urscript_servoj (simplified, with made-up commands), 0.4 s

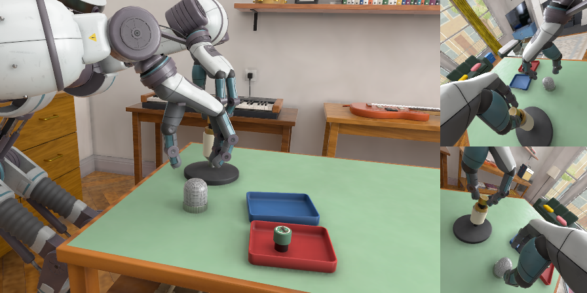R joints -18 96 65 120 92 -60 10, 648 -388 108, 0 1 -100, 89 45 1, 58, tips 21 19 153, 30 97 154, 6 97 154. L joints 144 17 -89 110 74 -71 64, 647 -209 161, 1 0 -100, -82 57 -1, 19, tips 22 -37 153, 30 -76 155, 5 -76 154. Torso joints 267. Camera 780 -1011 323, -13 95 -29, 99 15 3
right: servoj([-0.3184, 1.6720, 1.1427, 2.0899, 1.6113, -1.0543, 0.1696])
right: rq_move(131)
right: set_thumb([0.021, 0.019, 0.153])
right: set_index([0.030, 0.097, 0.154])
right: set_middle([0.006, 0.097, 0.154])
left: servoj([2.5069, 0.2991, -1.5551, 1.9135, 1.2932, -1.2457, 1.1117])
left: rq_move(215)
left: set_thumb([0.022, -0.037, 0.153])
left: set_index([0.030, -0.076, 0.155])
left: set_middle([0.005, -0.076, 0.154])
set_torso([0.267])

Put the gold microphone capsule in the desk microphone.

right: servoj([-0.3193, 1.6737, 1.1422, 2.0882, 1.6116, -1.0532, 0.1695])
right: rq_move(130)
left: servoj([2.5051, 0.2902, -1.5676, 1.9182, 1.2701, -1.2651, 1.1552])
left: rq_move(248)
left: set_thumb([0.024, -0.054, 0.148])
left: set_index([0.029, -0.064, 0.151])
left: set_middle([0.007, -0.071, 0.153])
